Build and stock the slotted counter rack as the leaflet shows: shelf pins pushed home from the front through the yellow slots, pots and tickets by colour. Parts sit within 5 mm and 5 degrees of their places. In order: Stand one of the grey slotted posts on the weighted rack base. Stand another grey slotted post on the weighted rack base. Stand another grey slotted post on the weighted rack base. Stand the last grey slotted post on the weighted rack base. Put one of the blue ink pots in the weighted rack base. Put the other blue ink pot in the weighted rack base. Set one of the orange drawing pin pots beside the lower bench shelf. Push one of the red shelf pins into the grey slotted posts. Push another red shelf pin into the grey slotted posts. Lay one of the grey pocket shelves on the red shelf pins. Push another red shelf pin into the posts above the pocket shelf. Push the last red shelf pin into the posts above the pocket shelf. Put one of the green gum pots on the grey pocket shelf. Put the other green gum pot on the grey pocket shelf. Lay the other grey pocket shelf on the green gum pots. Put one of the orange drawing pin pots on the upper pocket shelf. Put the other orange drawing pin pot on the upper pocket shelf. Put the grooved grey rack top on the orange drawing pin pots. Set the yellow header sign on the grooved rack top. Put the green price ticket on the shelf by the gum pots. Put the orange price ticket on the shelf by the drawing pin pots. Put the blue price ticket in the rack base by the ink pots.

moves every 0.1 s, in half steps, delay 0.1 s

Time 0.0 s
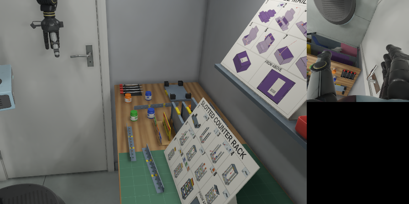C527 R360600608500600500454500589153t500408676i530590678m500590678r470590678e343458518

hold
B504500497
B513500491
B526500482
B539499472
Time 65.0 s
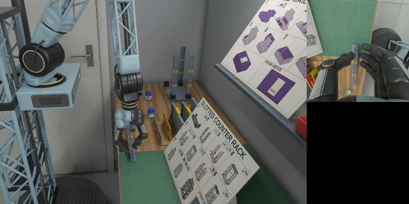C527 R482657463500600500402500483016t500479676i530518678m500518678r470519678e461477488

R502546499
R500548500500502500500
R502542499
R500528500
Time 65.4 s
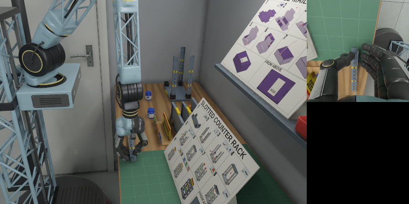C527 R482667463500600500401500483016t500479676i530518678m500518678r470519678e467484479

R500516500
R500506500
hold
hold
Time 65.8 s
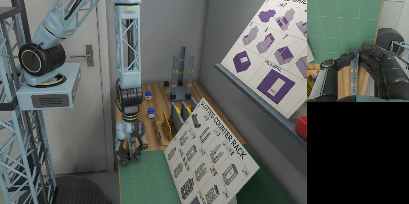C527 R482669463500600500401500484016t500479676i530518678m500518678r470519678e468485476

Rt500501500i500499500m500498500r500499500
Rt500504500i500495500m500495500r500495500
Rm500495500
Rt500504500i500495500m500494500r500495500
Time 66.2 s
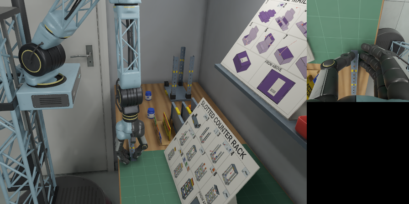C527 R482669463500600500401500483010t500482676i530515678m500514678r470515678e468485476

Rt500504500i500495500m500494500r500495500
Rt500504500i500495500m500494500r500495500
Rt500504500i500495500m500499499r500495500
Rt500504500i500496500r500496500
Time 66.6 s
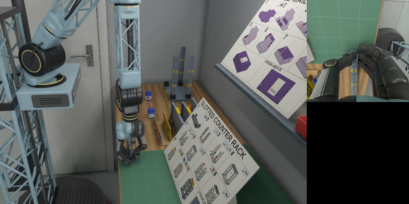C527 R482669463500600500401500483001t500485676i530510678m500509679r470510678e468485476

Rt500501499i500500499m500497499r500499499
Rt500503498i500500499m500495499r500498498
Rt500504498i500499499r500497498
Rt500505498
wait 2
R499494496
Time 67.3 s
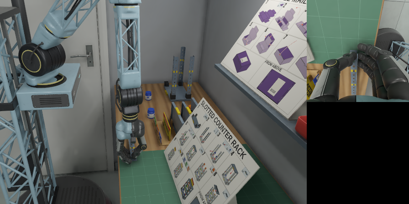C527 R482669463500600500401500483000t500486675i530507677m500508678r470509678e468485476

R502486489
R504468478
R506450467
R507428457499500503500e466460560
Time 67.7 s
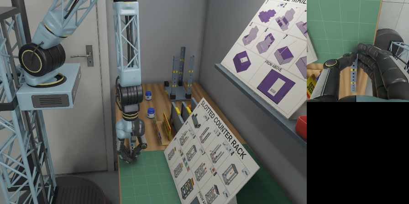C527 R483665459500600500401500483000t500486675i530507677m500509678r470509678e466483479

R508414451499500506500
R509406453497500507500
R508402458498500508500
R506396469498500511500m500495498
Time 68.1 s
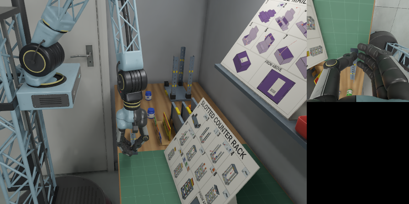C527 R484647450498600500401497483000t500487675i530507677m500509679r470507677e458475491

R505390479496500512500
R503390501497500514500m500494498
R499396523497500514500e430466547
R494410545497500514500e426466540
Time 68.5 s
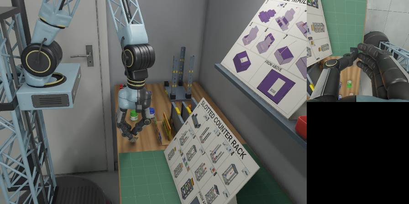C527 R485623449489599498402489483000t500487675i530507677m500509679r470507677e442465505

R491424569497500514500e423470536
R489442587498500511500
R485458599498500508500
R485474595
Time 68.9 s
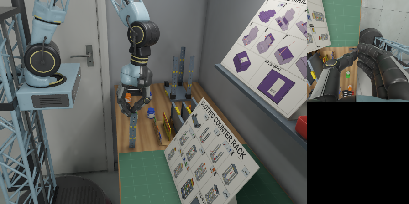C527 R482610465483598496403482484000t500487675i530507677m500509679r470507677e425459511

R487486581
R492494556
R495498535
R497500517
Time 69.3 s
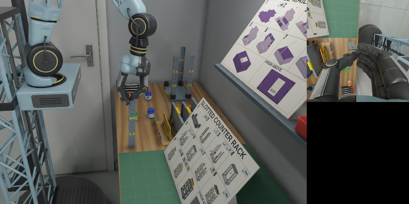C527 R480608477482598496403481484000t500487675i530507677m500509679r470507677e417457511

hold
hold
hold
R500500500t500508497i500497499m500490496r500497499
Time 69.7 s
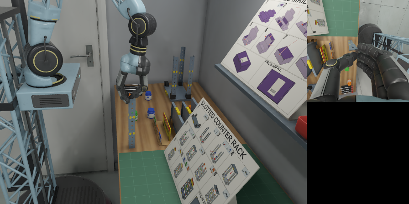C527 R480608478482598496403481484000t500487675i530507677m500509679r470507677e417457511

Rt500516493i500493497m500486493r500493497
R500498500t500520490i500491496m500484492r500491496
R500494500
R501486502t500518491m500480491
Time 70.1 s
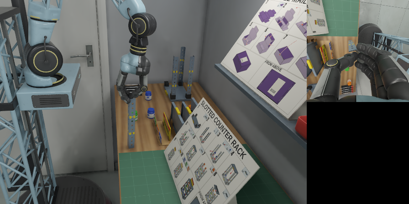C527 R480607478481598497403481484000t500491674i530503675m500510679r470499673e417457511

R501480504501496502500i500495498m500479490
R503474512503490501500r500499500
R507472524504482499500
R510472537507472500500
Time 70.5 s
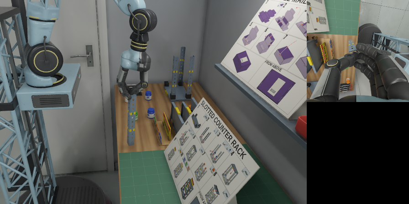C527 R480603480481598497404481479000t500491674i530503675m500510679r470497673e414456510

R514474549509464499500
R518476563512452499500
R522478575513442498500m500478490
R524482585514436500500
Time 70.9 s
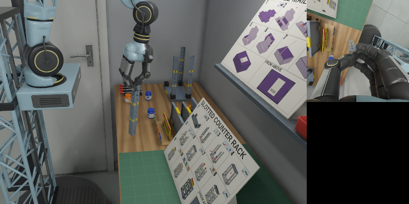C527 R483598491483598498414484451000t500491674i530503675m500510679r470497673e409455508

R526484589516434499500
R526484591516434499500
R525484590517434496500t500517492i500496499m500477489
R525484590517432496500
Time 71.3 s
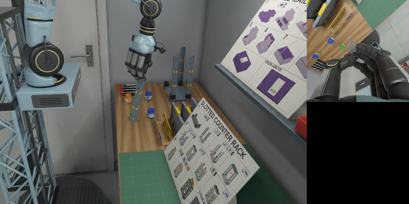C527 R488595509484599500446491416000t500491674i530503675m500510679r470497673e408455510

R526484589515432497500
R526482589515432497500
R526484589515434497500
R526484589515434494500
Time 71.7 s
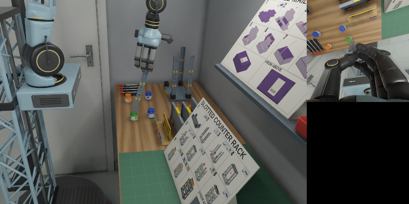C527 R493592528486599502491501400000t500491675i530503676m500510679r470497673e410456513

R526484589515432494500m500476488r500499500
R525484590514432495500
R525484590513434494500
R525486587513436494500
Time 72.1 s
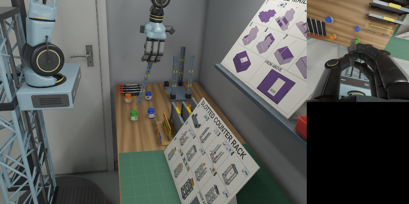C527 R499589548487599504544510411000t500491675i530503676m500510679r470496673e414457519

R523486581513438494500
R525488580513438494500
R526492584513436494500
R526496589512434492500
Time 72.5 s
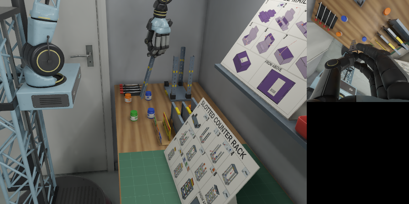C527 R504587566489599507579513440000t500490675i530503676m500510679r470496673e419459524

R525500590512432492500
R525504590512432492500
R527508590512432492500
R527510590512432489500m500475487e533520538
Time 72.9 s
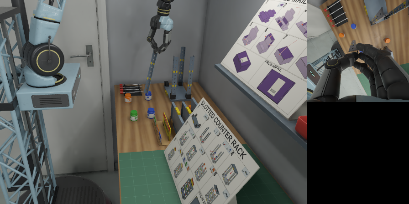C527 R509588584490599509598511485000t500490675i530503676m500510679r470496673e426462531

R526508591512432489500
R523508591509432489500
R526510589509432489500
R526510589509432489500
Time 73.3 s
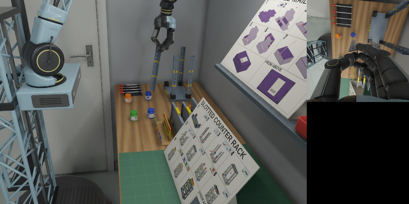C527 R514589601492599511596504528000t500490675i530503676m500510679r470496673e431466537

R526508589509434489500
R525508590509434489500
R526510589509434489500
R526508584508436487500
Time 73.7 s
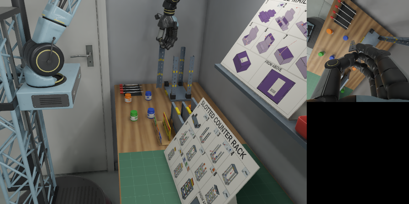C527 R519592622494599514568494573000t500490675i530503676m500510679r470496673e442474546

R524508582508438487500
R524508585508436487500
R525510587508434487500
R523508584507438486500
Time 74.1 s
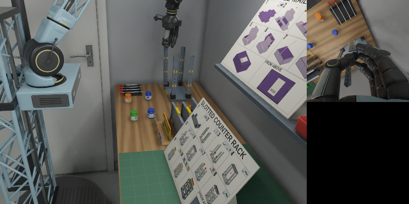C527 R525594639495599516527486595000t500490675i530503676m500510679r470496673e451482552

R521506578505442487500t500516492i500497499m500474486
R517504564505452489500
R515506550504462492500
R511504534504474492500
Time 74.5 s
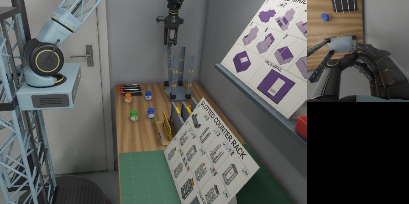C527 R528595653496598518491482598000t500490675i530503677m500510679r470496673e458490558

R506500520504484495500
R503498508
R501498502502498499500
hold
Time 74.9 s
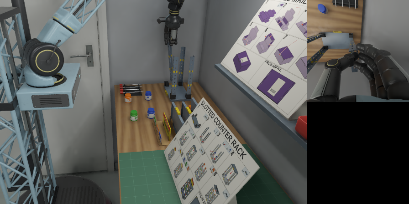C527 R529596656497598519484481597000t500490675i530503677m500510679r470496673e459491559

hold
hold
R502498499
hold
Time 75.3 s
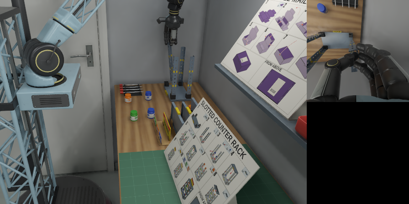C527 R529596656497598519483481597000t500490675i530503677m500510679r470496673e459491559

R500498500498502501500
R500498500499504503500
R502496499498506504500
R503496498497510507500
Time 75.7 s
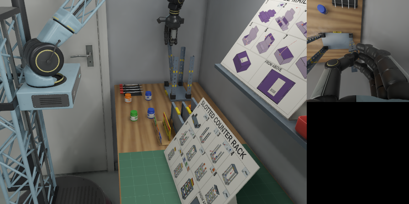C527 R529595656496598518486481597000t500490675i530503677m500510679r470496673e460492559

R503496498496512508500t500516493m500473485
R504496499496514508500
R504496499495514511500
R504496499495516511500
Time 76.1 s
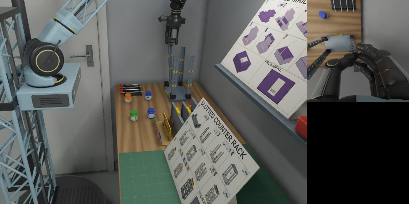C527 R530595656492598516496484599000t500490675i530503677m500510679r470496673e461495561

R504496499495516511500
R502494499496512508500
R502496499496510508500
R503498498497508507500
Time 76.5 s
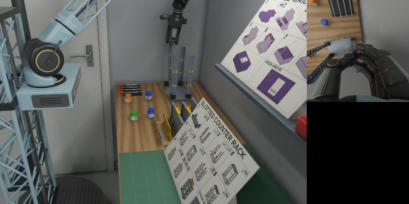C527 R531594656487598514507487599000t500490675i530503677m500510679r470496673e463498563

hold
R502498499
R500496500500502500500
hold
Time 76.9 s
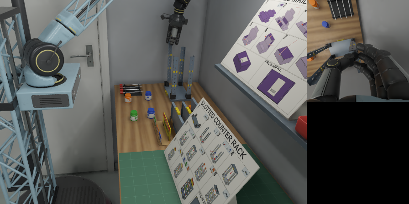C527 R531594656486598513509488599000t500490675i530503677m500510679r470496673e464499564

hold
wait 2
R499500498
R499502498
R499506498
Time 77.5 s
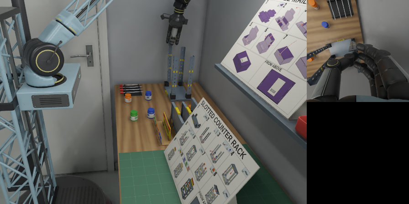C527 R531594656486598513510488599000t500490675i530503677m500510679r470496673e464499564

R499510498
R498512497
R498512497
R498512497
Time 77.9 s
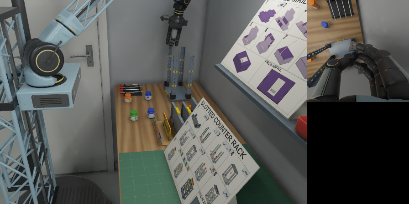C527 R531597655486598513510488599000t500490675i530503677m500510679r470496673e464499564

R498512497
R499508498
R499508498
hold
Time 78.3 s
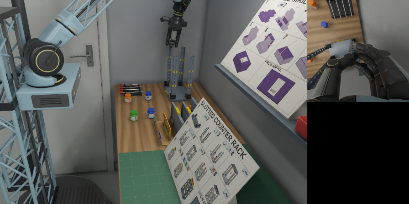C527 R530598655486598514510488599000t500490675i530503677m500510678r470496673e464499563

hold
R498506501t500515493
R497502502
R493500504
R490498507
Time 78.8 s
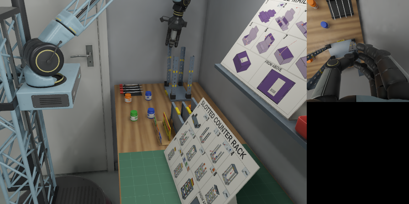C527 R530598655486598513510488599000t500490675i530503677m500510678r470496673e464499564

R483496511
R480496513
R482500512
R488504508
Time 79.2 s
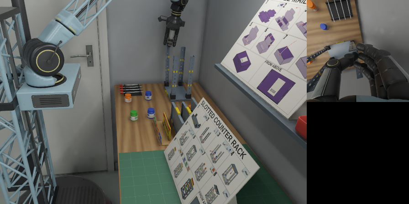C527 R526598658486598513510488599000t500490675i530503677m500510679r470496673e462498565

R501508502
R509508496
R513506494
R511504495
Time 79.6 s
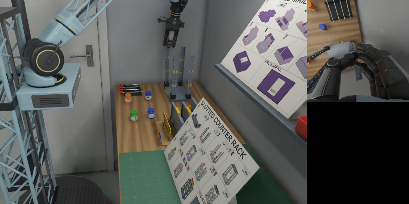C527 R527600658486598513510488599000t500490675i530503677m500510679r470496673e463499565

R506500498
hold
hold
hold
R502500499t500511495i500498499m500478489r500502501
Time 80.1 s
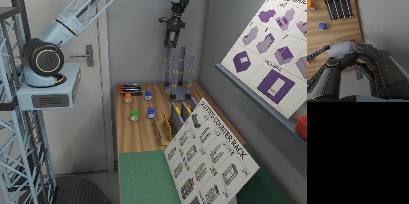C527 R528600658486598513510488599000t500490675i530503677m500510679r470496673e464500565

R502504499t500509496i500500499m500480491r500503502
R499510498t500508497i500501501m500482492r500504502
R499514498t500507497i500501501
R499516498m500483493r500502501e498504508
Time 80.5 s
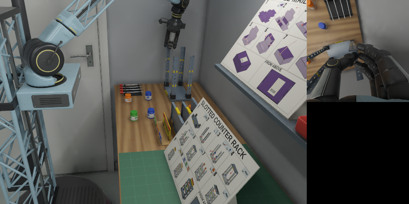C527 R528602658486598513510488599000t500489675i530505678m500510679r470500675e464500565

R500514500t500506498i500496498r500502501
R500510500m500484493
R500506500t500506497i500497498
Ri500499499m500485493
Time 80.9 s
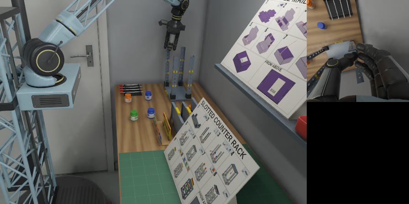C527 R528604658486598513510488599000t500489676i530503677m500509679r470501675e464501566

hold
Rr500501500
R499504498
R499506498t500505498i500499500m500489495
Rt500502500i500499500m500496499
R500504500t500499500i500501500m500501500
R500502500
Rt500499500i500501500r500501500
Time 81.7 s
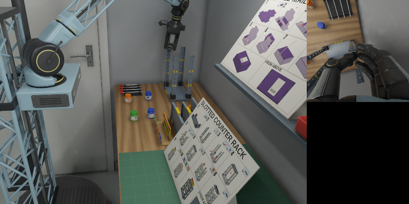C527 R528604658486598513510488599000t500487675i530504677m500511679r470502675e464501566

R500498500t500499500i500502500m500500499r500502500
Rt500497500i500504500m500503500r500504500
Rt500492500i500510500m500508499r500510501
Rt500491500i500511501m500508499r500513502
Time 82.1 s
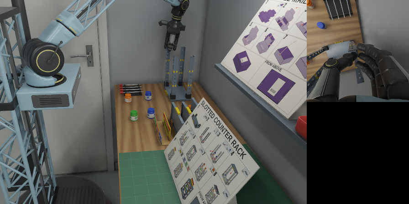C527 R528604658486598513510488599007t500484676i530509677m500514679r470507676e464501566

Rt500494500i500509501m500505499r500511502
Rt500498500
R499498498i500503501r500503501
R499490498
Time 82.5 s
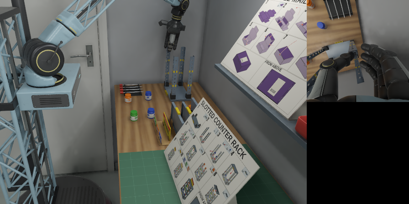C527 R528604658486598513510488599017t500479676i530517678m500519678r470517677e464501566

R501480497
R497466492r500501500
R492460481t500498500i500503500m500502500r500503500
R479460454t500495500i500506500m500505500r500506500
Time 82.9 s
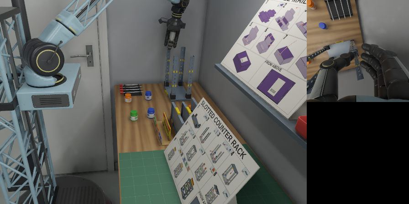C527 R528598656486598513510488599018t500478676i530519678m500519678r470519678e462498564

R466466429t500492500i500509500m500508500r500509500
R458478413t500489500i500510500m500510500r500511500
R459488414t500488500i500511500m500511500r500511500
R468498432t500488500i500511500m500512500r500512500
